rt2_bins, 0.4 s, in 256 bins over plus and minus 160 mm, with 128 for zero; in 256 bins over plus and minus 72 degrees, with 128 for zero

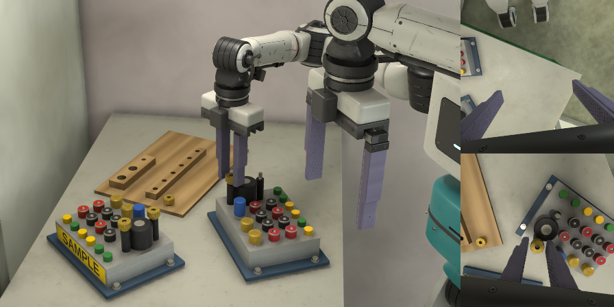R 395 -399 121, 0 0 -100, -35 94 0, 32. L 437 57 343, 0 0 -100, 0 100 0, 128. Base. Camera 946 826 894, -36 -80 -47, -91 40 1

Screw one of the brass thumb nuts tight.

0 128 128 128 128 128 128 216 128 128 128 128 128 128 0 128 128 128
